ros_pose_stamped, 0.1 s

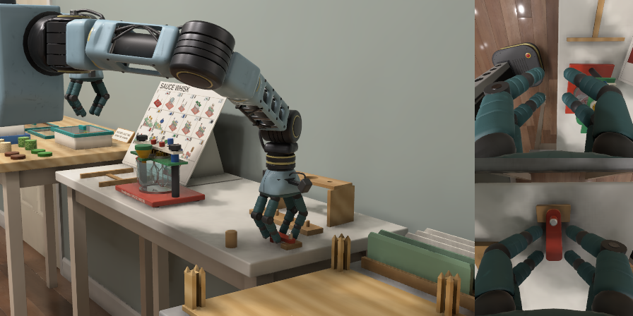R 409 -444 23, 0 0 -100, -98 19 0, 27, tips 19 -21 131, 19 22 131, -19 22 131, -19 -22 131. L 400 235 221, 0 0 -100, 98 -20 0, 22, tips 19 19 131, 19 -19 131, -19 -19 131, -19 19 131. Base. Camera -625 -1356 430, 70 70 -18, 71 -71 0
right_pose: {position: {x: 0.4089, y: -0.4442, z: 0.0232}, orientation: {x: 0.636, y: -0.772, z: 0.000, w: 0.002}}
right_gripper: {position: 0.0268}
right_thumb: {thumb_x: 0.0185, thumb_y: -0.0210, thumb_z: 0.1314}
right_index: {index_x: 0.0186, index_y: 0.0220, index_z: 0.1313}
right_middle: {middle_x: -0.0186, middle_y: 0.0219, middle_z: 0.1308}
right_ring: {ring_x: -0.0186, ring_y: -0.0219, ring_z: 0.1310}
left_pose: {position: {x: 0.3995, y: 0.2355, z: 0.2214}, orientation: {x: -0.776, y: -0.631, z: 0.001, w: 0.001}}
left_gripper: {position: 0.0222}
left_thumb: {thumb_x: 0.0186, thumb_y: 0.0192, thumb_z: 0.1311}
left_index: {index_x: 0.0186, index_y: -0.0192, index_z: 0.1314}
left_middle: {middle_x: -0.0186, middle_y: -0.0190, middle_z: 0.1310}
left_ring: {ring_x: -0.0186, ring_y: 0.0191, ring_z: 0.1310}
base: {forward: 0.0000, left: 0.0000, turn_left: 0.000}

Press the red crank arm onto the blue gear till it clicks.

right_pose: {position: {x: 0.4085, y: -0.4447, z: 0.0201}, orientation: {x: 0.638, y: -0.770, z: 0.000, w: 0.002}}
right_gripper: {position: 0.0180}
right_thumb: {thumb_x: 0.0185, thumb_y: -0.0157, thumb_z: 0.1314}
right_index: {index_x: 0.0186, index_y: 0.0170, index_z: 0.1313}
right_middle: {middle_x: -0.0186, middle_y: 0.0177, middle_z: 0.1308}
right_ring: {ring_x: -0.0186, ring_y: -0.0169, ring_z: 0.1310}
left_pose: {position: {x: 0.3991, y: 0.2354, z: 0.2216}, orientation: {x: -0.776, y: -0.631, z: 0.001, w: -0.001}}
left_thumb: {thumb_x: 0.0183, thumb_y: 0.0199, thumb_z: 0.1308}
left_index: {index_x: 0.0186, index_y: -0.0193, index_z: 0.1310}
left_middle: {middle_x: -0.0186, middle_y: -0.0188, middle_z: 0.1311}
left_ring: {ring_x: -0.0186, ring_y: 0.0184, ring_z: 0.1311}
base: {forward: 0.0001, left: 0.0000, turn_left: 0.000}
